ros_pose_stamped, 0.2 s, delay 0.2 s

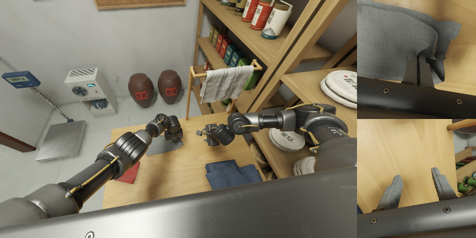R 470 -225 938, 49 10 -87, 87 0 49, 51. L 518 -40 817, 0 0 -100, 0 -100 0, 2. Base. Head -9 54. Camera 122 -11 1624, 58 -9 -81, -15 -99 0
right_pose: {position: {x: 0.4701, y: -0.2247, z: 0.9382}, orientation: {x: 0.675, y: 0.691, z: 0.214, w: 0.146}}
right_gripper: {position: 0.0512}
left_pose: {position: {x: 0.5176, y: -0.0403, z: 0.8165}, orientation: {x: 1.000, y: 0.001, z: 0.000, w: 0.002}}
left_gripper: {position: 0.0021}
base: {forward: 0.0000, left: 0.0000, turn_left: 0.000}
head: {pan: -0.149, tilt: 0.949}

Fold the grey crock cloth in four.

right_pose: {position: {x: 0.4700, y: -0.2247, z: 0.9379}, orientation: {x: 0.675, y: 0.691, z: 0.214, w: 0.145}}
left_pose: {position: {x: 0.5173, y: -0.0403, z: 0.8152}, orientation: {x: 1.000, y: -0.003, z: 0.000, w: 0.002}}
left_gripper: {position: 0.0121}
head: {pan: -0.151, tilt: 0.949}
